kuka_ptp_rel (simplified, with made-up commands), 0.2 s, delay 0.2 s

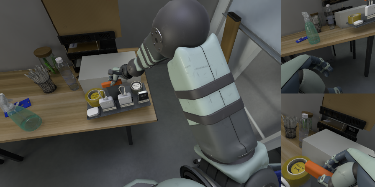R joints 138 -6 -7 102 -27 9 29, 596 -100 975, 8 53 -84, 99 -15 0, 11, tips 11 26 104, 17 50 105, 4 50 106, -11 50 102. L joints 70 120 71 118 15 -27 -79, 268 401 837, 0 -57 -82, -100 2 -1, 35, tips 13 -16 104, 20 -63 105, 5 -63 105, -8 -34 55. Torso joints 701. Base. Head -26 50. Camera 125 -32 1430, 58 -28 -77, -44 -90 0

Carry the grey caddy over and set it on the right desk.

R: PTP_REL {A1 -0.85, A2 0.88, A3 -0.03, A4 0.29, A5 -0.12, A6 0.95, A7 0.31}
R: GRIP(0.0)
L: PTP_REL {A1 -0.01, A2 0.02, A3 0.04, A4 0.07, A5 0.02, A6 0.06, A7 0.01}
L: GRIP(34.5)
